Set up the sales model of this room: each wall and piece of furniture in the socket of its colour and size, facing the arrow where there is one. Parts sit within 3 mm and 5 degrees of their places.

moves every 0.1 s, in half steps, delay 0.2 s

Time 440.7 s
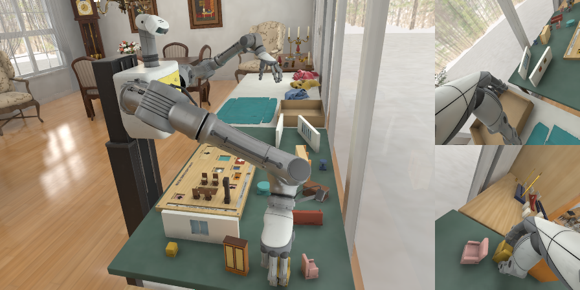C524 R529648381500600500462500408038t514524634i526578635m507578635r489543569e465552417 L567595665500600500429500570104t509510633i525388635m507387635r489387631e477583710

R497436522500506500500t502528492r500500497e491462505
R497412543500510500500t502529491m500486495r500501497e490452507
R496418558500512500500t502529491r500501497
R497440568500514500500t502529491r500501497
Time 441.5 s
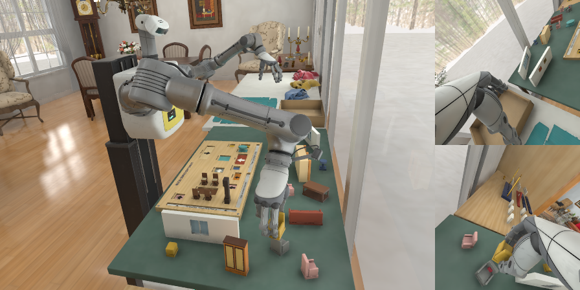C524 R528627404501600500446500416037t514524634i525577636m507577635r489545561e464540419 L567595665500600500429500570104t509510633i525388635m507387635r489387631e477583710

R495500634503530501500t502529492e554496531
R494500632503530501500t502529492
R492502633503530501500t502529492
R494504632503530501500t502529491
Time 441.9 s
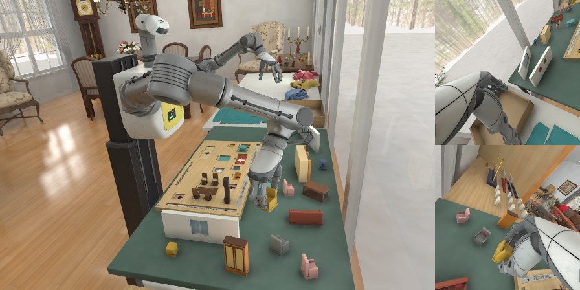C524 R528627432500600499429500430037t514524634i525577636m507577635r489546560e474539425 L567595665500600500429500570104t509510633i525388635m507387635r489387631e477583710

R495504634503530501500t502529491
R495502634503530501500t502529491
R493500635503530501500t502529492e560514548
R492500633503530501500t502528492e560510554
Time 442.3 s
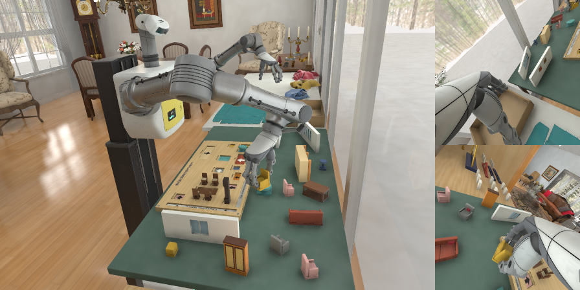C524 R527628460500600499415500447037t514524634i525577636m507577635r489546560e486542433 L567595665500600500429500570104t509510633i525388635m507387635r489387631e477583710

R492502633503530501500t502528492
R494502632503530501500t502529492
R494502632503530501500t502529492
R494502632502530499500t501529492
